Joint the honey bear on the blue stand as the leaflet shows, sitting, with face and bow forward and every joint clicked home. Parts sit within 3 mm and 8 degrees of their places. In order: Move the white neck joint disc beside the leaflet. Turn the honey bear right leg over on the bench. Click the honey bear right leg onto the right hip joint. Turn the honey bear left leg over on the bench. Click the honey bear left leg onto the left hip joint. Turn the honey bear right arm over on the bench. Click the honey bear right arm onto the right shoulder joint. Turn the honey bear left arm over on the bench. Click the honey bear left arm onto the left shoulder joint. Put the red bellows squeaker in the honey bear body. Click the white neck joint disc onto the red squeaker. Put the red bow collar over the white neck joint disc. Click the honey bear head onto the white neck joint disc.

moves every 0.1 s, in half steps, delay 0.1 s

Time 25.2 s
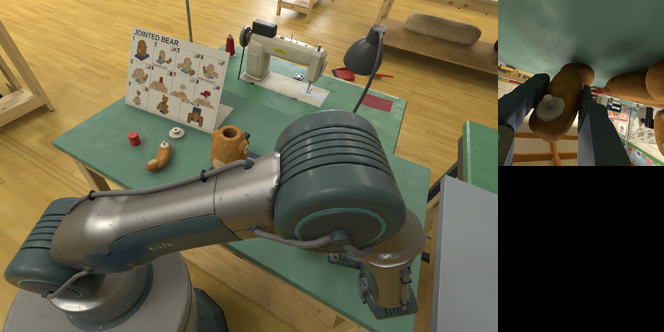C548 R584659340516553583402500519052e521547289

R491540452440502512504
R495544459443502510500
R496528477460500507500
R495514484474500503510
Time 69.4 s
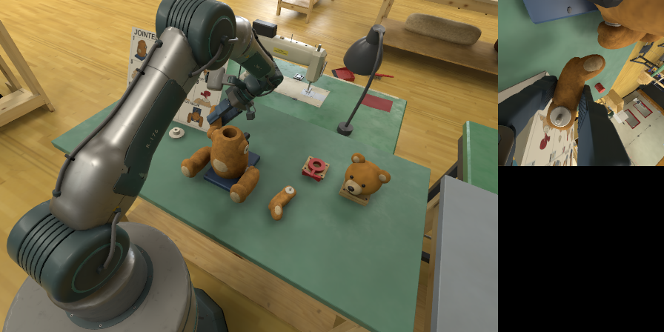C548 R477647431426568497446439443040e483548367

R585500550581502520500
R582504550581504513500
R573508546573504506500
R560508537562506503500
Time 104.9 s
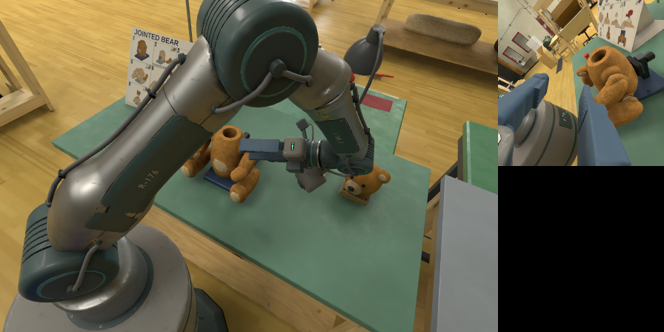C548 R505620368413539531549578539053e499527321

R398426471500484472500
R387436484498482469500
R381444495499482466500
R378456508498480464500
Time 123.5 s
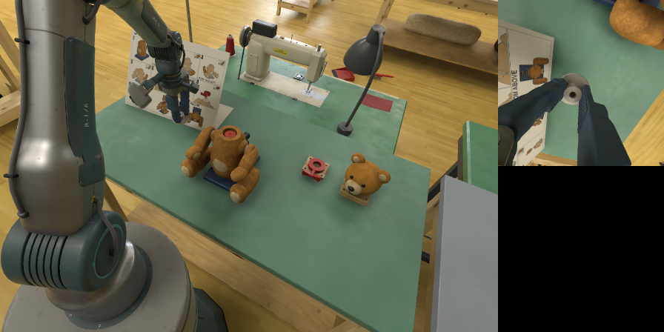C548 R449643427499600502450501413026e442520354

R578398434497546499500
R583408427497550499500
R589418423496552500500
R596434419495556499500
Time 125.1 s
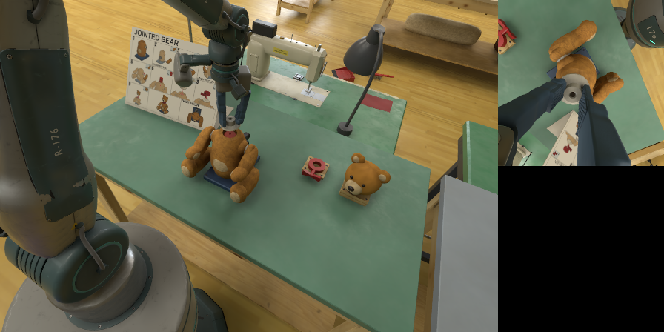C548 R491618392500600499402499480026e451505321

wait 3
R496498498
R495498499
hold
hold
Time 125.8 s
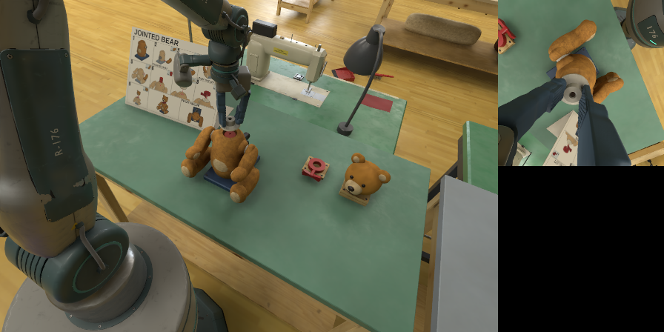C548 R491618392500600499402499480026e451505321

hold
R498506497
R498516497501500502500
R498522497
R499522498
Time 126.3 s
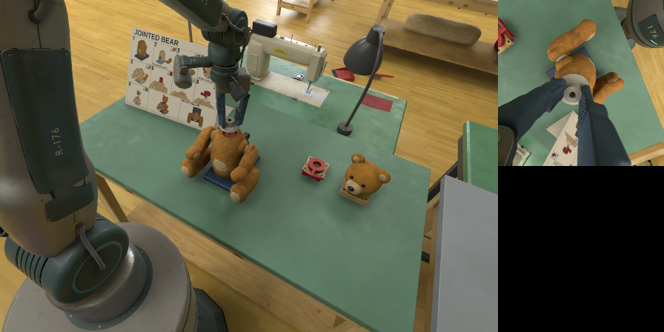C548 R490620392499600499402499480026e451506322

R499520498
R499520498
R499518498
R499516498
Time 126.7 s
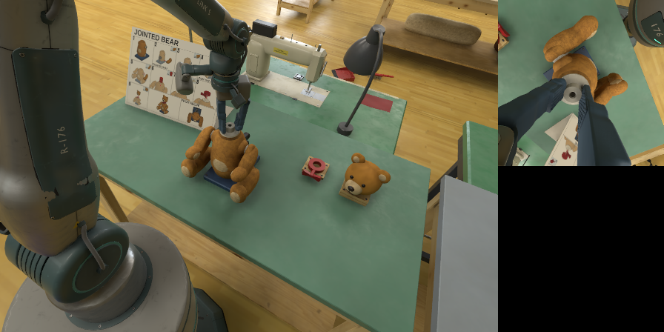C548 R491624392499600499402498480026e453506324

R498516497
R498520497
R498520497
R499518498
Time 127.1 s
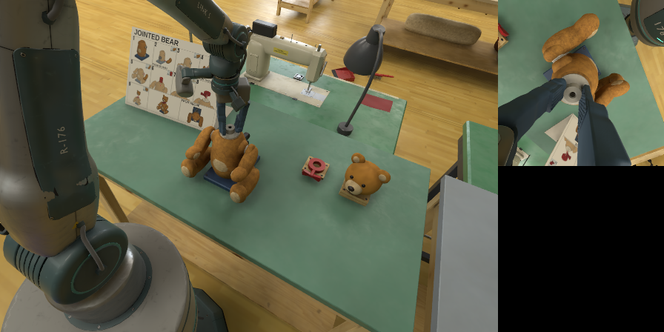C548 R490625392499600500402499480026e453507325

R499510498
R499502498
R499494498
R499488498
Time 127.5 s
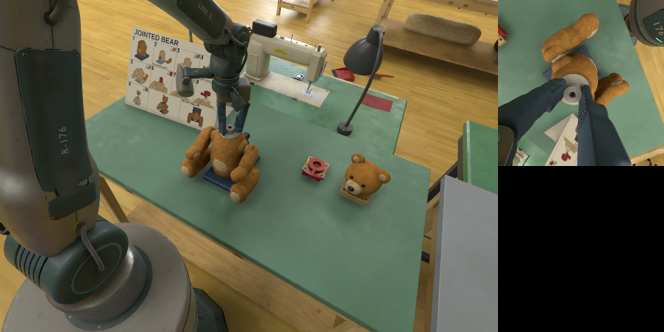C548 R490625392498600499402498480026e453507325

hold
R499486498
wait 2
R499492498
R499496498501500497514
hold
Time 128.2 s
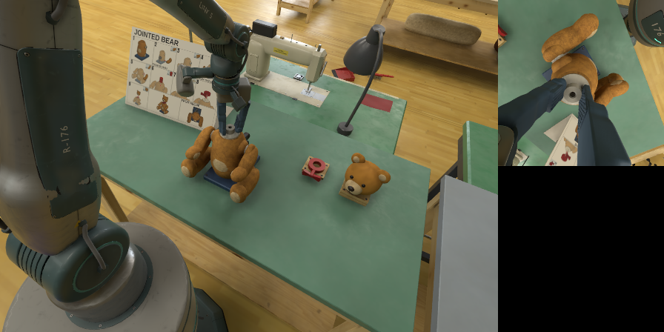C548 R491625392498600499402498480026e453507324

R499498498499500498500
R499498498
R499498498
R499494498
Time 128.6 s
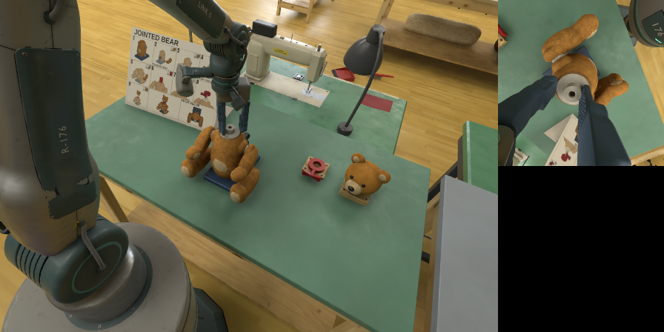C548 R490625392498600499402498480040e453507324

R496488498
R496476498
R494464497
R494456497
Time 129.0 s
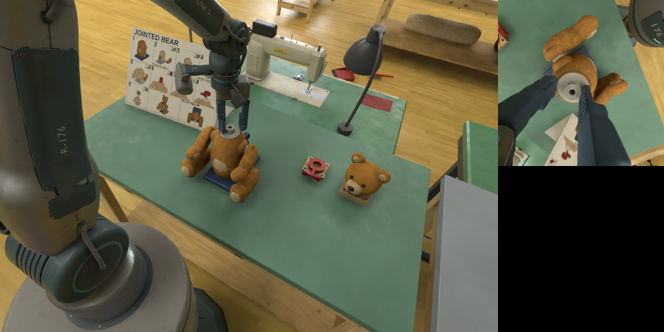C548 R490623392499600499402499480040e452506323

R494454497
R496462498
R496474498
R499486498
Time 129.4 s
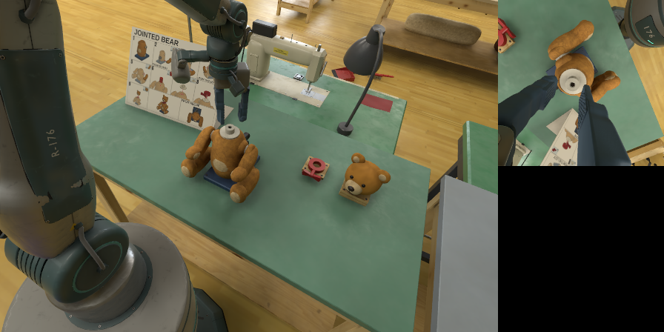C548 R489615392499600499402499480040e450505319

hold
hold
hold
R512500500500504500509
R530504504500510500529
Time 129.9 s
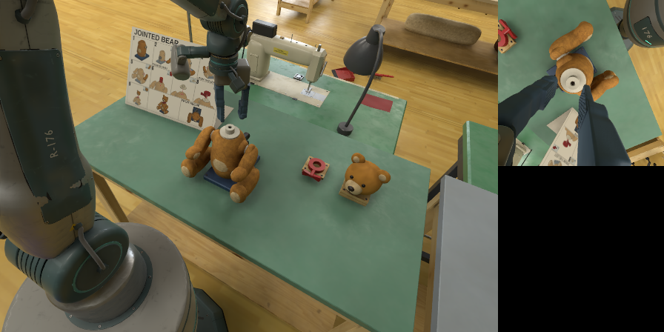C548 R490613392499600499402498480040e450505319

R561514509501518502500
R589522513502524503517
R614534517502530503500
R625544520502534503500
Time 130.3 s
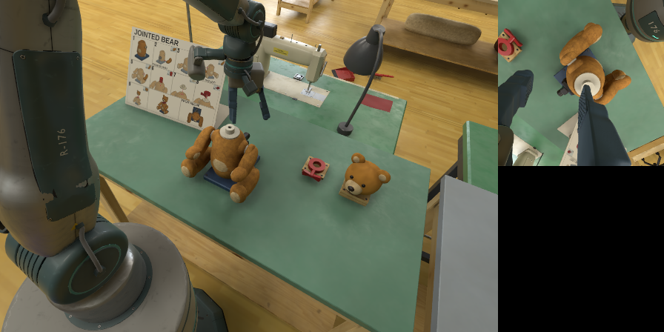C548 R500616394497600499400497491078e456507324

R628554521501536502500
R625560520503536501500
R622568520503534501500
R619572519503532501500
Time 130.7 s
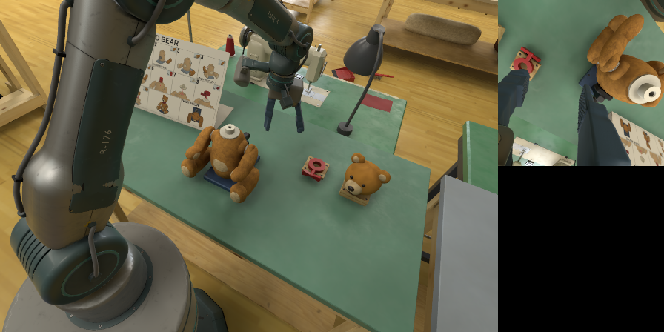C548 R526626399494600501401494515079e473517335

R615578519503532501500
R609582518503532501500
R597580516503528501500
R582572515502522499500
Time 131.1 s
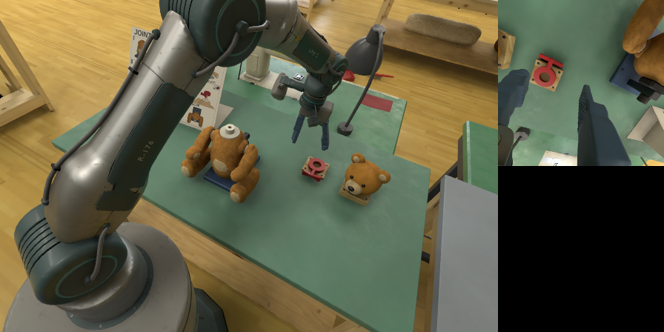C548 R549642403492600503407491537079e492533344

R556548509502516499500
R531526505
R513508502502504496500
R505504501501502497500
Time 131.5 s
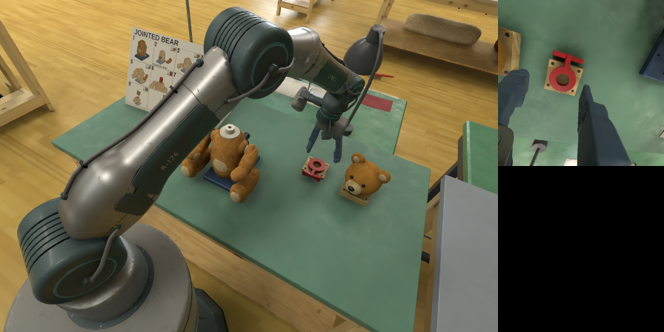C548 R562653405491599504413490547079e502546348

R503502501
hold
R500498500502502499500
hold
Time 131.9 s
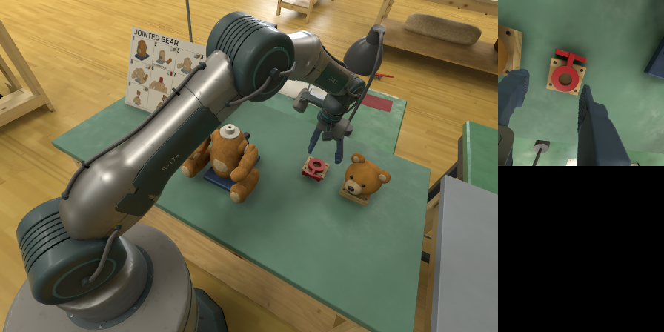C548 R563655405491600504413490548078e503547348

hold
R496498498
hold
R496504498
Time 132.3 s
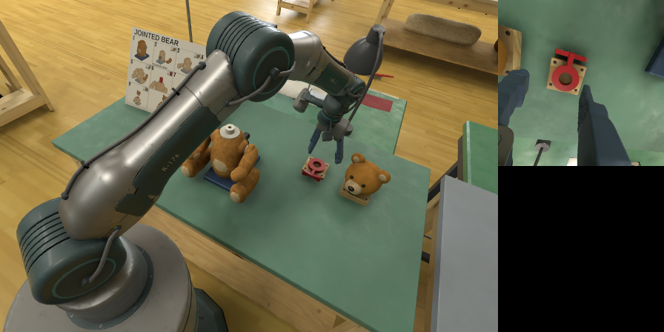C548 R563655405492600505413490549078e503547348

R496514500500498500500
R496532500
R494548501
R495554499500500500497
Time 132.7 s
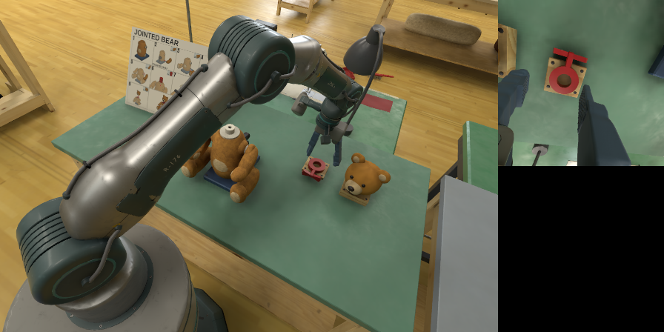C548 R563659406492600505413490548079e503549349

R496550498
R501534497499500498495
R501518497
R499504498502500499500
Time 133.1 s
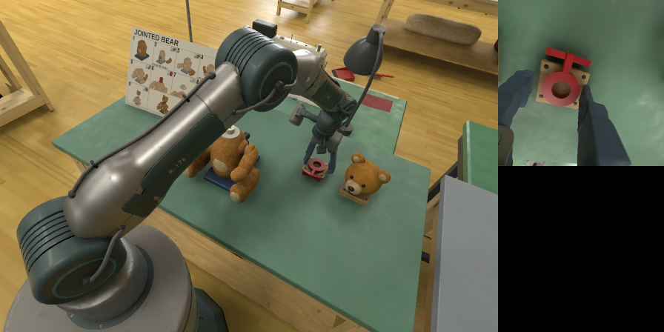C548 R563669405492600504413491548073e505554351

hold
R498498497
hold
R497498499500500500460
R497496499500500500460
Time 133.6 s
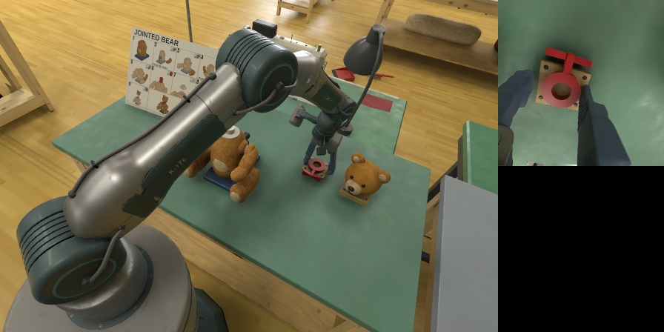C548 R563669405492600505413490548073e506554351

R497496499500500500460
R499496498500500500460
R499498498500500500490
R498498497500500500490
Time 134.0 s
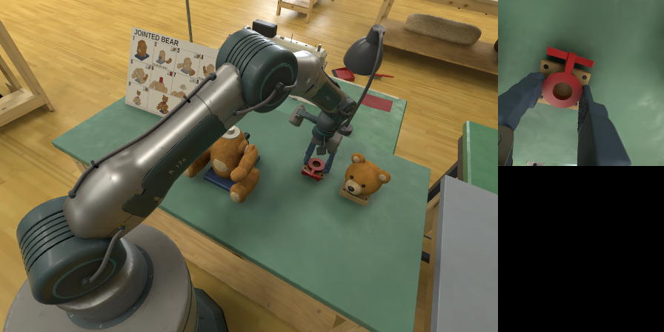C548 R563669406491600505413490548059e506554351

R496498498500500500490
hold
R497496499
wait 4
R497490499
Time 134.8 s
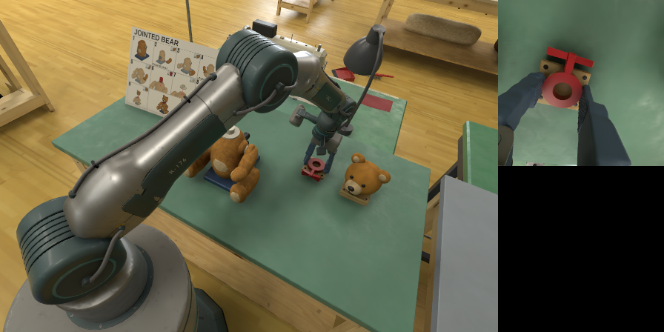C548 R563669406491600505413490548059e506555351

R496478498
R489456497
R479436496
R463412496
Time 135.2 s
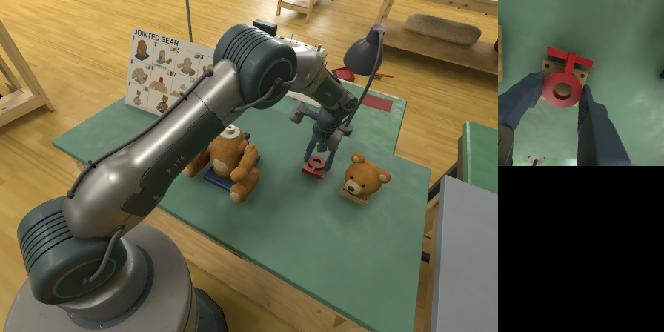C548 R562664405492600505413490548059e505552350

R447396492
R430388490
R415390489
R406396490
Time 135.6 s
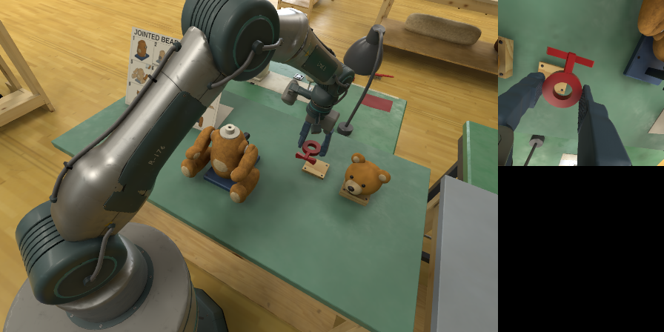C548 R551645404492600505413491548059e495537345

R400402486
R393408486
R388416486
R381426486
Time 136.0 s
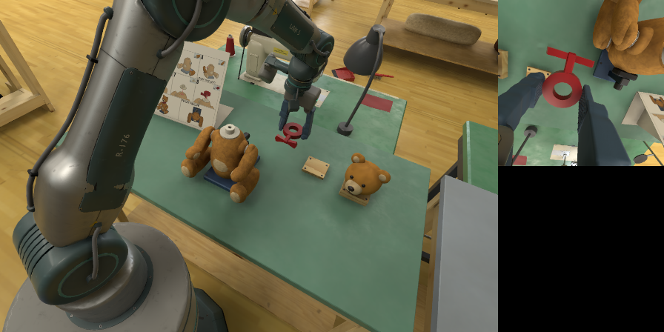C548 R531626402492600505413491548059e479521337

R375438484
R371454484
R369470485
R378488485
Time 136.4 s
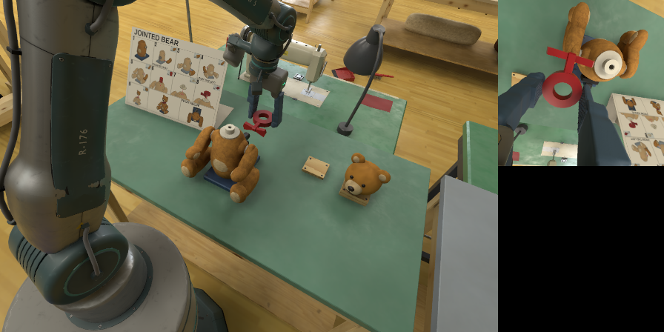C548 R507615399492600505413491548059e462510328

R395500487499502503500
R427506489
R458506494
R480504498
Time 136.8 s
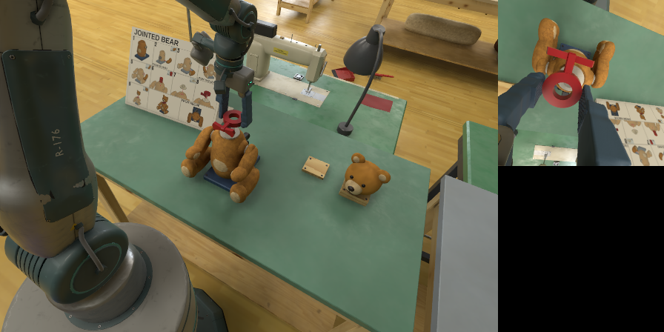C548 R489615396492600505413491549059e452506321

R487502498
hold
R494498497
hold
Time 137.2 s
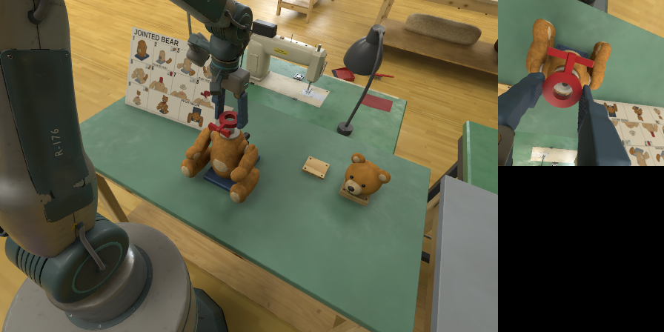C548 R487616396491600505413490549059e451505321

hold
hold
R498506501500498500500
R500514500499498503500
R500520500
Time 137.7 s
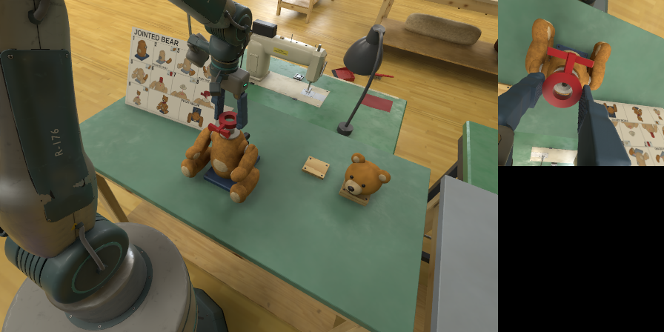C548 R487617397491600504413490548059e451505321

R500520500
R499518498
R496516498
R498516497
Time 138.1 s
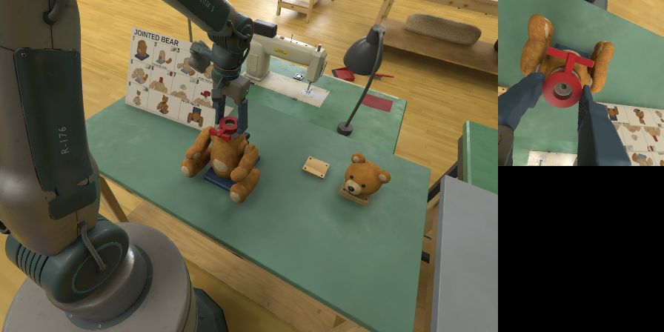C548 R487621397490599504413489548059e453506324

R499516498
R499514498
R497510499
hold
